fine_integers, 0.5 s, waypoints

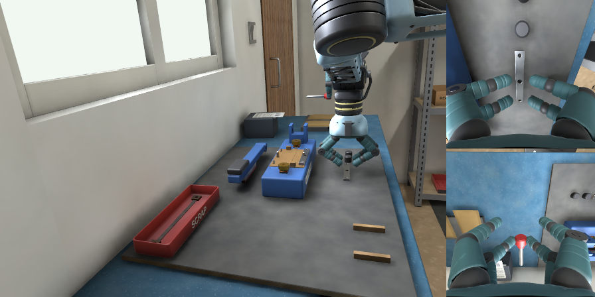R 483 -162 164, 0 0 -100, -24 97 0, 57, tips 19 -37 131, 19 37 131, -19 16 131, -19 -16 131. L 379 104 29, 0 0 -100, -97 -23 0, 22, tips 18 19 109, 19 -19 109, -19 -19 109, -19 19 109. Base. Camera 195 865 336, 56 -77 -30, -82 -56 -10
48284,-16208,16450,3796,-31185,-20,5727,1857,-3686,13085,1857,3661,13078,-1857,1595,13073,-1857,-1566,13072,37869,10380,2872,24672,-19442,-19,2179,1850,1898,10914,1857,-1901,10929,-1857,-1897,10920,-1857,1876,10893,0,0,0

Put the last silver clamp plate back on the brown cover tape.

48280,-16215,16455,3796,-31184,-18,5774,1857,-3704,13086,1857,3695,13080,-1857,-105,12407,-1857,126,12354,37925,10447,676,24672,-19440,-22,2180,1850,1903,10909,1857,-1909,10920,-1857,-1905,10911,-1857,1884,10884,12,15,3
